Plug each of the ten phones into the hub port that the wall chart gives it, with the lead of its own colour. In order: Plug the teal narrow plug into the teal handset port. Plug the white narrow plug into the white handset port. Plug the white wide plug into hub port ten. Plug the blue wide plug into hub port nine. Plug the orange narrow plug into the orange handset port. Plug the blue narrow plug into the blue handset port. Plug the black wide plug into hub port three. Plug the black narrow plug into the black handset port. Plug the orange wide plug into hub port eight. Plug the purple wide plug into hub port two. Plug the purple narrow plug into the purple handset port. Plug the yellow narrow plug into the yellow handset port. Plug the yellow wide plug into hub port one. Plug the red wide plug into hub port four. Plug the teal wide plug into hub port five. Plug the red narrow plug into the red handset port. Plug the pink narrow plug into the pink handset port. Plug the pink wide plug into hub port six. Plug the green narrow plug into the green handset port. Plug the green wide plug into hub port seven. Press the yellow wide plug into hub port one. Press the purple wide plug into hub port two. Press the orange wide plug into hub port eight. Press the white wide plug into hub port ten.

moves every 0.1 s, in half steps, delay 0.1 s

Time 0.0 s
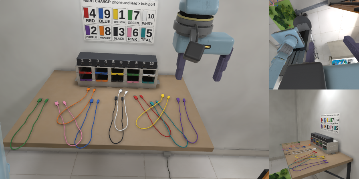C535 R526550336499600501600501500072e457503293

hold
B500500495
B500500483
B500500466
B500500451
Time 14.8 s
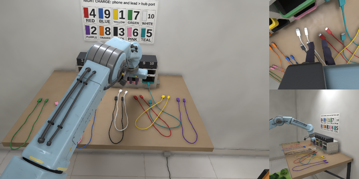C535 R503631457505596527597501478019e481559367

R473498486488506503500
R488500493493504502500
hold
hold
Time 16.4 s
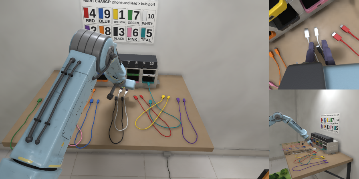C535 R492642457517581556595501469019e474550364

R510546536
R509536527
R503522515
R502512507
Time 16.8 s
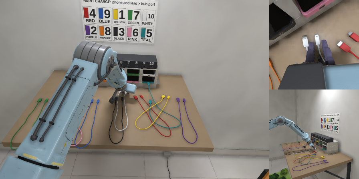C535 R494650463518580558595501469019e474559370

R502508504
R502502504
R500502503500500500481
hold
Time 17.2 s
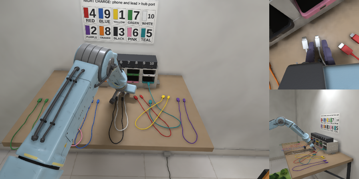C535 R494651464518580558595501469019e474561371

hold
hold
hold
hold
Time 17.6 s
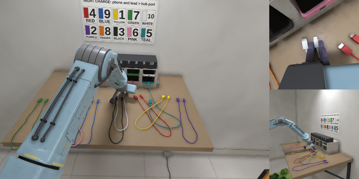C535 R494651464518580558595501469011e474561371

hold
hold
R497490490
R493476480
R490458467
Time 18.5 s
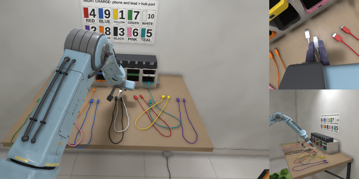C535 R492640456517580558595501470011e471549365

R565470517500482500500
R584468522500480500500
R589464523502478501500
R587464524502478501500
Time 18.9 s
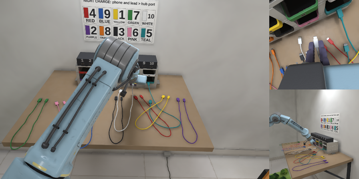C535 R506634460510580559598501482011e490553359

R589466523502480501500
R571476522503482500500
R551488519501486498500
R528502516
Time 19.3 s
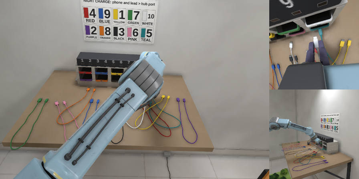C535 R523627464500579561600502497011e507566355

R510512513500498500500
R501510508
hold
hold
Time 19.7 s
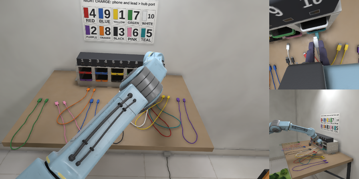C535 R526629467499579561600502499011e508572357

hold
hold
R501500511
R503500520
R500502520
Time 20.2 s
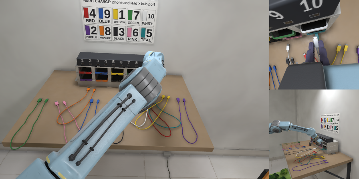C535 R526628468499579561600502499011e507573358

R502500514
R500500513
R500502513
R501500516
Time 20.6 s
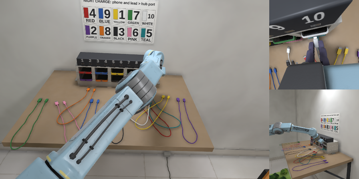C535 R526629471499579561600502499011e505578362

R501500518
R501500516
R500500510
hold
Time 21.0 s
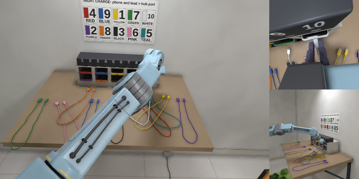C535 R526629472499580560600502499011e502581364

hold
R499500512
R499500514
hold
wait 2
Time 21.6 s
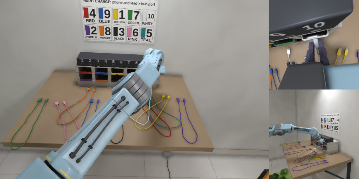C535 R526629472499580560600502499011e502582365

R501500508
R500500503504500498510
R500500500503500500508
hold
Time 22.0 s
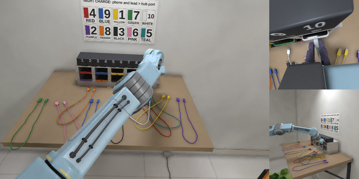C535 R526629473499580560600501499017e502580364

hold
R500498500
R498490493
R494480485
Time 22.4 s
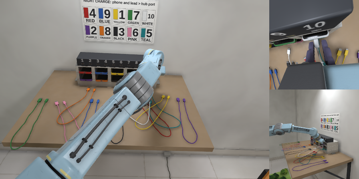C535 R526628472499579561600502499019e503580364

R488470476496502499500
R475470470490504500504
R452484468482510501500
R432504468473516502500
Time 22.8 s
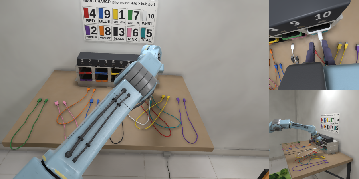C535 R522623467501582557600502496022e504570360

R417516474469518501500e445466519
R411520477468520503500
R413522479466520504500
R413522479465518506500
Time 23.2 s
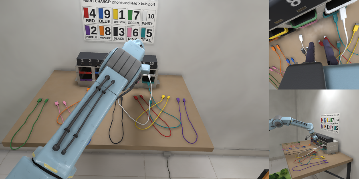C535 R504626461505593536598501482023e493562363

R423518481470516507500
R438516482475514506500
R457512487484510505500
R473506492490506503500
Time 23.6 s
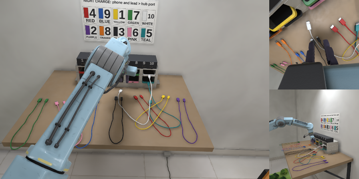C535 R489630457504599516596501470023e482563369

R488504496
hold
hold
hold
hold
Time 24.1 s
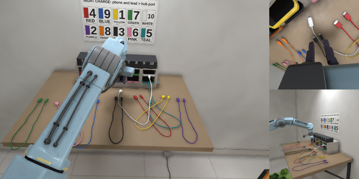C535 R487630457503599513595501469023e479564370

R499506502507500498500
R498512503516500495500
R495518504526500492500e521466476
R491522505536500490500e519462472
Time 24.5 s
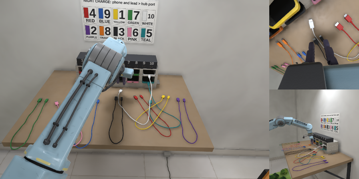C535 R486632457506598521595501469023e480561369

R488526506539498489500
R486526505540498488500
R488528506536500490500
R493534510529500492500
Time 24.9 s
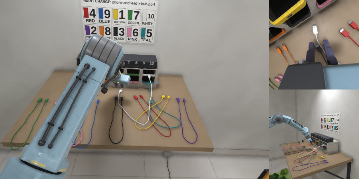C535 R484638458515587547595501469023e481553364

R501538518519500495500
R505544529510500497500
R509546535
R508536526
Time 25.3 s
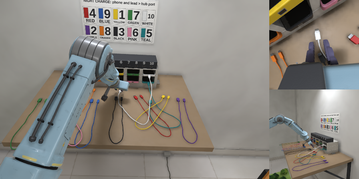C535 R484647463517580557595501470023e472556368

R506520515
R503510510
R501508506
hold
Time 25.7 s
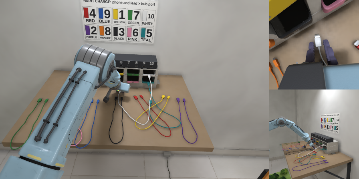C535 R485651467518580557595501469023e474563372

R499504502500500500476
hold
hold
R499504502
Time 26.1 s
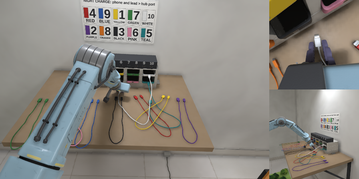C535 R486651467518580557595501469016e473563372

hold
hold
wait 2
R496492492
R492478481
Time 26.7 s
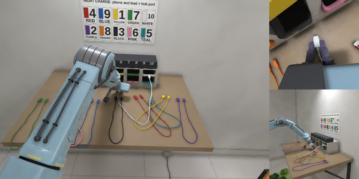C535 R486651467518580557595501469015e473563372

R490458467
R491450463500500500500
R504452475500498500500
R523456493500494500500
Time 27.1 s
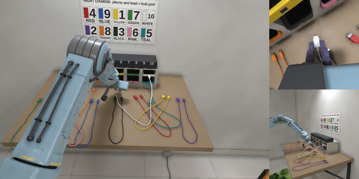C535 R483644461518580558595501470015e470553367

R548450507502490501500
R567444511502488501500
R579440513503486500500
R581442512503484500500
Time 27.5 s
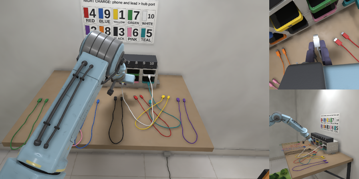C535 R490634460515579559597501475015e484550361

R584446509503484500500
R588452507502482501500
R587456511503482500500
R585462515503484500500
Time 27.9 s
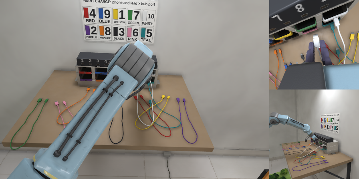C535 R511621463506579561599502488015e502557353

R568474520501486498500
R551484522501490498500
R527502521500494500500
R508512516
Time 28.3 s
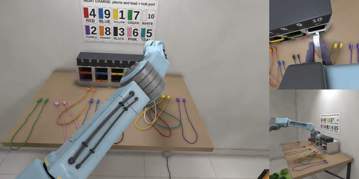C535 R526614466500578563600502498015e508568355

R501510508
R500504503501500498500
hold
hold
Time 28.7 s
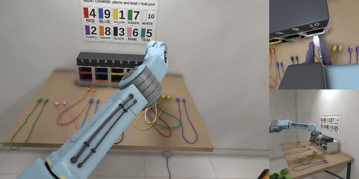C535 R527616468499578563600502500015e507572357

hold
R503500510
R504500518
R501500521
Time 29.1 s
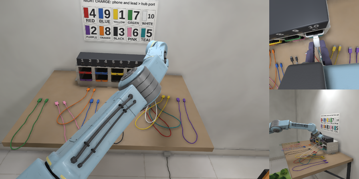C535 R528616470499578563600502500015e507573358

R502500514
R500500510
R501502508
R501500508510500500500
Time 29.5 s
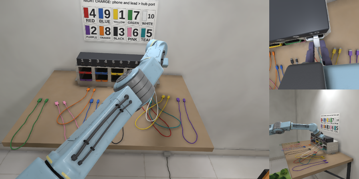C535 R528616472499578563600502500015e503577362

R498498509520500500500
R500498510517500501500
R499496514508500499500
R501494518506500499500
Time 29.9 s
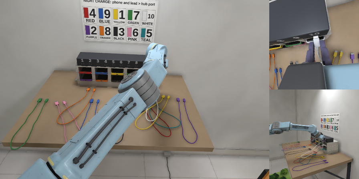C535 R528617473499572569600502500015e507576360

R500496523
R499496517506500499500
hold
hold
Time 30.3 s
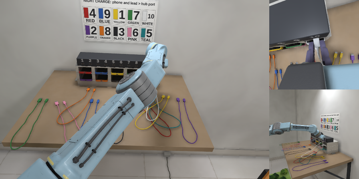C535 R528616475499572569600502499015e505578361

R499496517
R500496520
hold
R500498520
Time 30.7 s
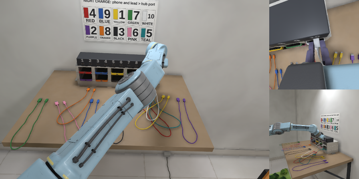C535 R528616475499572569600502499015e505579362

hold
hold
hold
R500500510
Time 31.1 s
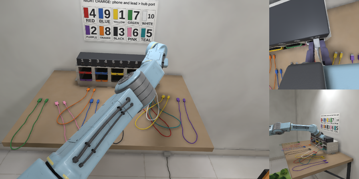C535 R528616475499572569600502499015e504579362

R500500503507500498510
R500500500504500498508
hold
hold
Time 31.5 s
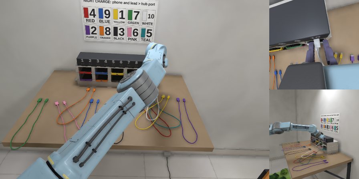C535 R528616475500571571600501499022e506577361

R498498499
R497486490
R495474481
R482470468496500502500e517452465
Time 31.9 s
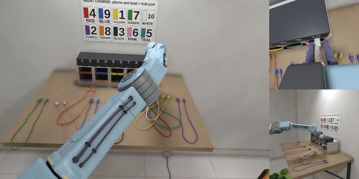C535 R527614474500571571600501499023e507575359

R462474458492498501500e514440463
R437490451484500501500e496430466
R419508448478500499500
R408520452476500499500
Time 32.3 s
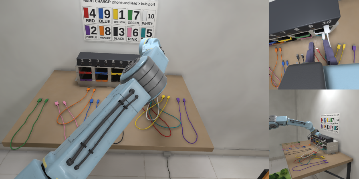C535 R519610466499575566600502499023e508562352

R409526455476500502500
R406530455476500502500
R409530455476500499500
R408528452476500499500
